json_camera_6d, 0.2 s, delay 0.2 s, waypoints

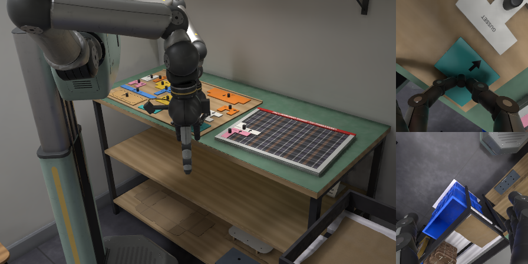R -24 44 1039, 5 88 48, -1 -48 88, 126, tips 0 -75 145, 23 74 147, 0 74 147, -23 74 147. L -6 -43 1831, 5 88 48, 100 -1 -10, 10, tips 0 14 146, 23 -102 129, 0 -14 147, -23 -101 131. Base. Camera 873, -5 -88 -48
{"right": {"position": [-0.024, 0.044, 1.039], "rotation": [-0.999, 0.046, 0.015, -0.009, -0.481, 0.877], "gripper": 0.126, "thumb": [0.000, -0.075, 0.145], "index": [0.023, 0.074, 0.147], "middle": [0.000, 0.074, 0.147], "ring": [-0.023, 0.074, 0.147]}, "left": {"position": [-0.006, -0.043, 1.831], "rotation": [0.082, -0.480, 0.874, 0.995, -0.006, -0.097], "gripper": 0.010, "thumb": [0.000, 0.014, 0.146], "index": [0.023, -0.102, 0.129], "middle": [0.000, -0.014, 0.147], "ring": [-0.023, -0.101, 0.131]}, "base": [0.000, 0.000, 0.000]}

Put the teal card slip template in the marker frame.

{"right": {"position": [-0.024, 0.044, 1.038], "rotation": [-0.999, 0.047, 0.016, -0.009, -0.480, 0.877], "gripper": 0.126, "thumb": [0.000, -0.075, 0.145], "index": [0.023, 0.074, 0.147], "middle": [0.000, 0.074, 0.147], "ring": [-0.023, 0.074, 0.147]}, "left": {"position": [-0.006, -0.043, 1.832], "rotation": [0.082, -0.480, 0.874, 0.995, -0.005, -0.097], "gripper": 0.000, "thumb": [0.000, -0.006, 0.135], "index": [0.023, -0.096, 0.134], "middle": [0.000, 0.017, 0.129], "ring": [-0.023, -0.097, 0.135]}, "base": [0.000, 0.000, -0.001]}
